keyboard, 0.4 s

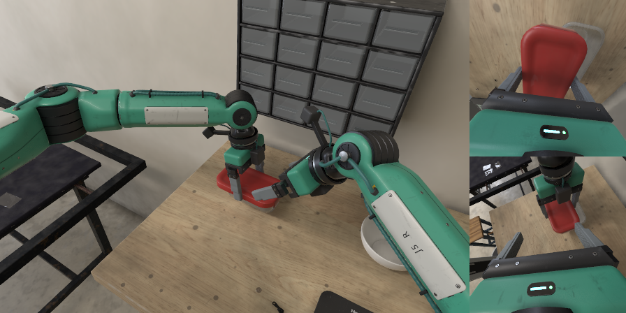R 92 431 456, -50 72 49, 70 1 71, 110. L 42 547 567, 14 99 -9, 55 0 83, 97. Camera 650, 0 63 78, 100 -1 0

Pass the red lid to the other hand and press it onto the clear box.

L> d10 r1 w16 i2 j4 x11
